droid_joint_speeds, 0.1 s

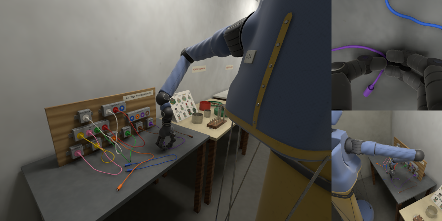R joints 59 82 -107 123 -49 -31 94, 370 -519 8, 3 -5 -100, 89 46 0, 0, tips 0 -11 157, 15 8 158, -15 7 159. Torso joints 884. Base. Camera 501 461 610, -13 -94 -31, -99 13 0

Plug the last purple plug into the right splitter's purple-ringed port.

[0.00, 0.00, 0.00, 0.00, 0.00, 0.00, 0.00, 0.86, 0.000, -0.013, 0.002, 0.000, 0.000, 0.000, 0.000, 0.011, 0.002, 0.000, 0.000, 0.000, 0.00]
